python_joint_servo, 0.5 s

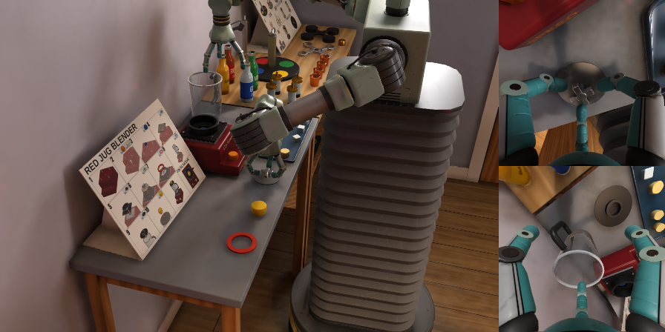R joints 95 34 -100 71 -115 101 70, 605 -259 230, 0 0 -100, -42 91 0, 138, tips 0 -77 147, 67 39 147, -67 39 147. L joints 65 27 -102 115 -149 95 -26, 364 88 17, 0 0 -100, 0 -100 0, 46, tips 0 31 133, 27 -16 132, -27 -16 132. Torso joints 465. Base. Camera 57 1598 1084, 19 -81 -56, -97 -23 0
right.servo_j([1.661, 0.598, -1.753, 1.239, -2.006, 1.769, 1.214])
right.gripper.move(0.138)
right.move_thumb(0.000, -0.077, 0.147)
right.move_index(0.067, 0.039, 0.147)
right.move_middle(-0.067, 0.039, 0.147)
left.servo_j([1.142, 0.478, -1.787, 2.001, -2.603, 1.651, -0.447])
left.gripper.move(0.046)
left.move_thumb(0.000, 0.031, 0.133)
left.move_index(0.027, -0.016, 0.132)
left.move_middle(-0.027, -0.016, 0.132)
torso.move(0.465)
base.move(0.000, 0.000, 0.000)

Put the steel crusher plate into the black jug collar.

left.gripper.move(0.015)
left.move_thumb(0.000, 0.020, 0.130)
left.move_index(0.016, -0.009, 0.129)
left.move_middle(-0.016, -0.009, 0.129)
